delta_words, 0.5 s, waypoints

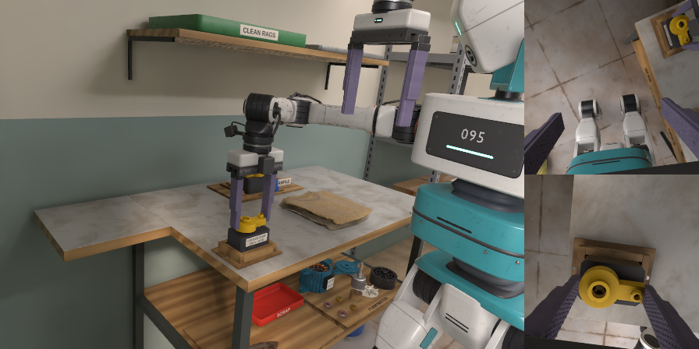R 5 343 817, 0 100 0, 75 0 66, 82. L 205 60 674, 0 100 0, -46 0 89, 128. Base. Camera 431, 3 27 96, 100 -9 0

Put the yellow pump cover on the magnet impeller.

R down 8 close 10 B500500500
